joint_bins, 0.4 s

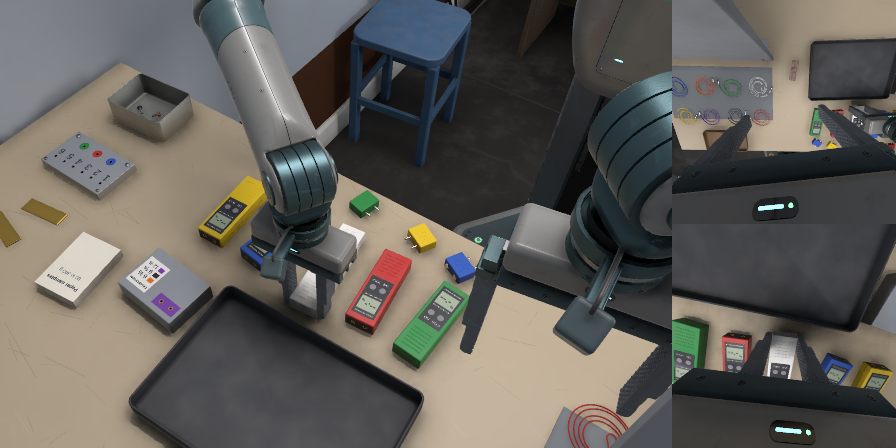R joints 103 55 -121 106 92 -69 -127, 571 -359 17, 0 0 -100, -6 -100 0, 44. L joints 111 0 -96 56 110 -97 56, 688 -57 292, 0 0 -100, 0 -100 0, 125. Torso joints 639. Camera 985 -122 794, -56 -26 -78, -42 91 0

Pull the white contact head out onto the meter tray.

140 130 135 130 138 114 133 68 121 129 133 153 118 139 98 143 128
